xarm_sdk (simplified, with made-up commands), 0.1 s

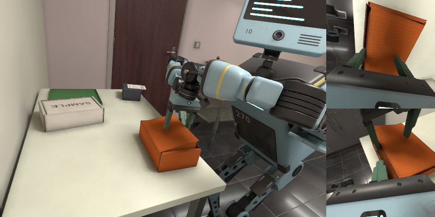R 471 -35 906, 26 78 -56, 96 -24 11, 0. L 530 21 928, 12 1 -99, 99 -2 12, 82. Base. Camera 872 559 1253, -41 -83 -38, -91 38 16
right.set_servo_cartesian([471.3, -34.9, 906.3, 168.6, -54.9, 85.2])
right.set_gripper_position(0)
left.set_servo_cartesian([530.4, 21.1, 928.0, 173.3, -0.5, 89.1])
left.set_gripper_position(633)
base.move(0.0, 0.0, 0.0)

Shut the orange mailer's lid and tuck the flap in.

right.set_servo_cartesian([470.8, -34.9, 901.0, 169.7, -54.2, 84.3])
right.set_gripper_position(2)
left.set_servo_cartesian([531.2, 21.5, 927.8, 173.3, -0.6, 89.0])
left.set_gripper_position(630)
